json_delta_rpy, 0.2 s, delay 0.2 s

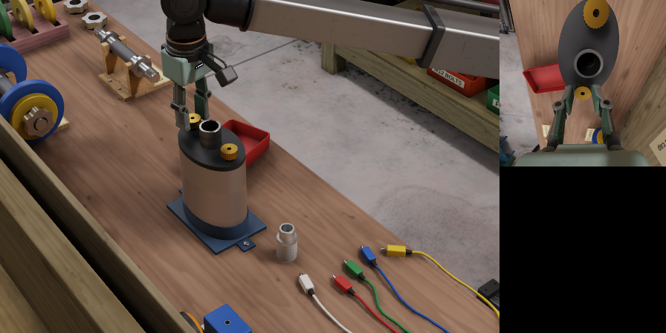R 898 -487 196, 0 0 -100, 98 18 0, 32. Camera 1491 504 1011, -45 -63 -63, -80 60 -2

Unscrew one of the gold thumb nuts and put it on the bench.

{"arm": {"rotation": {"roll": 0.0, "pitch": 0.0, "yaw": -24.2}}}
